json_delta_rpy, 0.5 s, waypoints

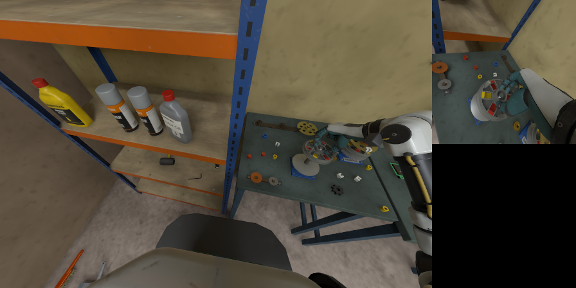R 459 -337 164, -4 8 -100, 84 54 1, 25, tips 15 27 124, 24 68 126, 6 66 124, -10 43 56, -22 42 51. Base. Head 9 51. Camera 81 6 604, 60 10 -79, 15 -99 -1

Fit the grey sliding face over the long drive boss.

{"arm": {"position": {"x": -0.3, "y": -0.3, "z": -19.1}, "rotation": {"roll": 0.2, "pitch": -0.4, "yaw": 0.0}, "grip": 0.11, "thumb": {"thumb_x": 3.7, "thumb_y": 29.4, "thumb_z": -10.2}, "index": {"index_x": -2.6, "index_y": -19.1, "index_z": -6.1}, "middle": {"middle_x": -0.6, "middle_y": -11.2, "middle_z": -4.3}, "ring": {"ring_x": -0.1, "ring_y": 0.2, "ring_z": -0.1}, "little": {"little_x": 0.4, "little_y": 0.0, "little_z": -0.1}}, "base": {"forward": 0.0, "left": -0.1, "turn_left": 0.0}}
